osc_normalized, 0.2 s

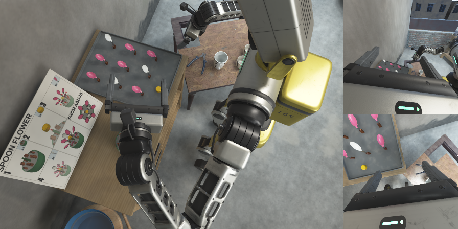R 375 -200 177, 42 3 -91, 7 -100 0, 110. L 331 234 578, 43 -89 -16, -90 -40 -19, 110. Base. Camera 158 426 1113, 12 -27 -96, -91 -41 0

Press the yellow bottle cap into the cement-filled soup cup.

[0.000, 0.000, 0.000, 0.000, 0.000, 0.000, -1.00, 0.000, 0.000, 0.000, 0.000, 0.000, 0.000, -1.00, 0.000, 0.003, 0.198]
